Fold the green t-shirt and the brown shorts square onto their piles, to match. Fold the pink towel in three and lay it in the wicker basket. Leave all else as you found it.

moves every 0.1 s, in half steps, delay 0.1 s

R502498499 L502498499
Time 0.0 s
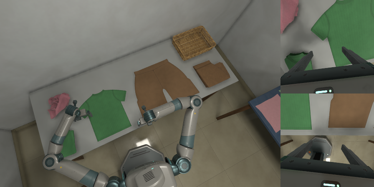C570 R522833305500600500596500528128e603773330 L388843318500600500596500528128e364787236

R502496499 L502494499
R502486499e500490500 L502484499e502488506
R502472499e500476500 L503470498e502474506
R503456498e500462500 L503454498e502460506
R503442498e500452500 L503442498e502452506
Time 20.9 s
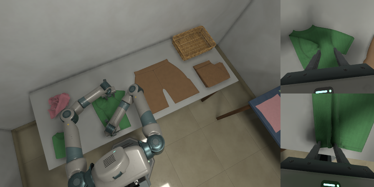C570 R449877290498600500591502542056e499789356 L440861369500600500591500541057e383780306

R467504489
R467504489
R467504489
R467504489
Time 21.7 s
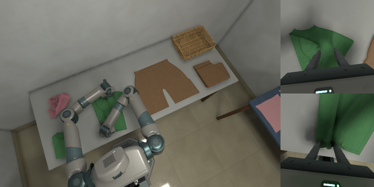C570 R439877288498600500591502542056e490789353 L440861369500600500591500541057e383780306

R495504496
hold
hold
hold
R498482497500500500500 L474494472
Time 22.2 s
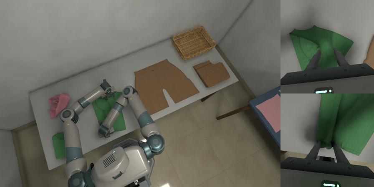C570 R438877288498600500591502542056e489789353 L440861369500600500591500541057e383780306

R498458497 L449492448e429490471
R498438497500500497500 L427488427
R503432500502500496500e491446512 L420488422
R531446519e521448522 L422486421
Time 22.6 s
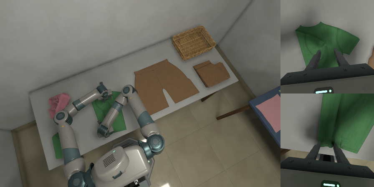C570 R437871288499600500591501542056e488786353 L432860361500600501591500541057e374779303

R561464542 L422488421
R584478560 L423490422
R592482564 L426490423
R591482567 L426490423
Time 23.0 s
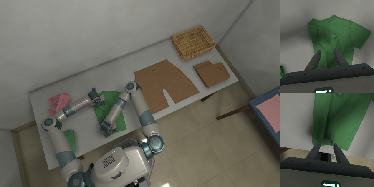C570 R449864296500600500591500542056e500777360 L417858346500600501591499541057e354778290

R592484564 L423488422
R592484564e628462525 L422490421e428488429
R592484564 L428490422e432486428
R590484565 L460494418e449494441
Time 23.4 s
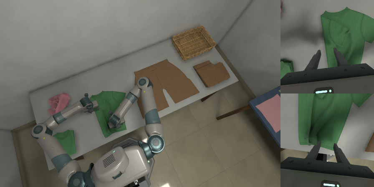C570 R464861307499600500591500542056e522771365 L403856333500600501591499541057e340776277

R590484565 L494500418e468500459
R593484566 L522504415
R587486568499500498497 L531504417
R554492580 L533504416
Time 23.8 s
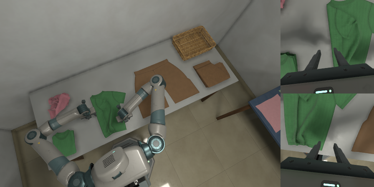C570 R480859319500600500591500542053e546765364 L404856319500600501591500541057e335776271

R513496592502500499496 L533504416
R483500602e522476496 L530506416
R471502606502500499497e503476500 L529506414
R471502609 L530506416
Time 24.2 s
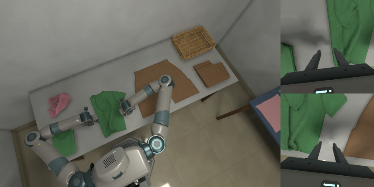C570 R480859335500600500591500542046e554760363 L409857306500600500591500541057e334779268

R472504607500502500497 L534504418500500500491
R472502607 L545504432
R474502606503500500496 L558506447498500501491
R473502605e476496505 L568508460e539526546
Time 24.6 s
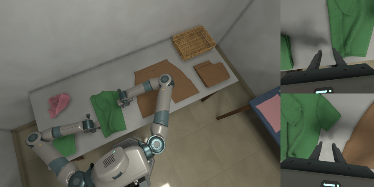C570 R476860352500600499591500541039e554759363 L415858294500600501591500541039e334782267

R471504606503500500497e472498506 L568510465499500498491e547524547
R472502607e468500506 L568510465499500498500e549528546
R475502601e465506506 L565508467
R482500570 L547504476
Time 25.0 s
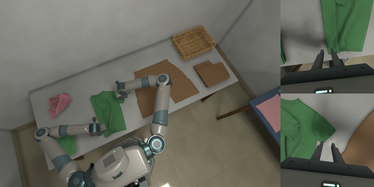C570 R471860372501600500591500541036e548759364 L428860288500600500591500541030e344788277

hold
R497498510
hold
hold
